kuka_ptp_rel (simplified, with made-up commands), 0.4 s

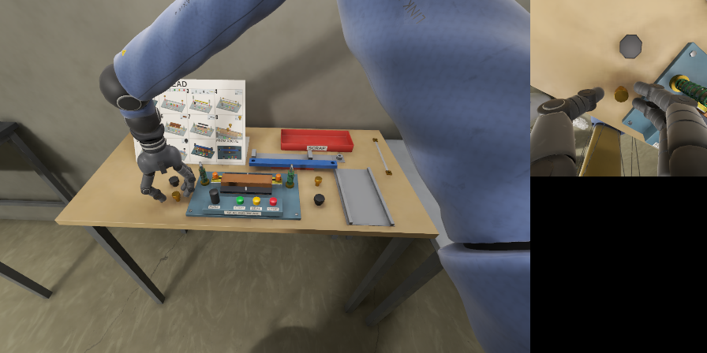R joints 120 -8 -121 98 -51 25 -97, 645 248 38, 0 0 -100, 40 -92 0, 48, tips 0 -36 176, 15 34 178, -15 35 178. Torso joints 603. Base. Head -4 43. Camera 139 -7 573, 72 -5 -69, -7 -100 0

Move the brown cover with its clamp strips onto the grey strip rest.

PTP_REL {A1 0.75, A2 0.66, A3 1.13, A4 0.13, A5 -1.06, A6 0.90, A7 2.53}
GRIP(48.4)
